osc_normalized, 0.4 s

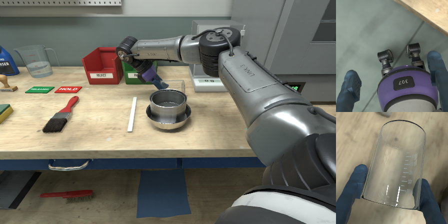R 541 -501 37, -38 -49 -79, -79 62 0, 72. L 446 -9 296, 0 0 -100, 0 -100 0, 100. Camera 102 -64 348, 58 -59 -56, -72 -70 0

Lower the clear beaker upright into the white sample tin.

[-0.011, 0.018, 0.246, 0.251, -0.212, -0.022, -0.16, 0.000, 0.000, 0.000, 0.000, 0.000, 0.000, -1.00]
